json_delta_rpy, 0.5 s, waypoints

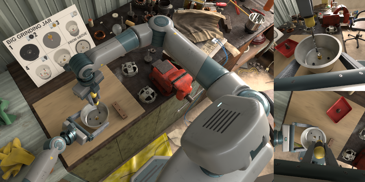R 555 48 210, 0 1 -100, 18 -98 -1, 32. L 541 77 69, 15 -85 -50, -98 -17 0, 121. Base. Camera 109 201 1080, 35 -33 -88, -68 -73 0

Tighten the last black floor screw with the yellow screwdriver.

{"right": {"position": {"x": 0.0, "y": 0.0, "z": -10.0}, "rotation": {"roll": -0.1, "pitch": 0.0, "yaw": 27.0}, "grip": 0.00}, "left": {"position": {"x": 0.0, "y": -0.2, "z": 0.5}, "rotation": {"roll": 0.1, "pitch": 0.1, "yaw": 0.3}, "grip": 0.87}, "base": {"forward": 0.0, "left": 0.2, "turn_left": 0.0}}
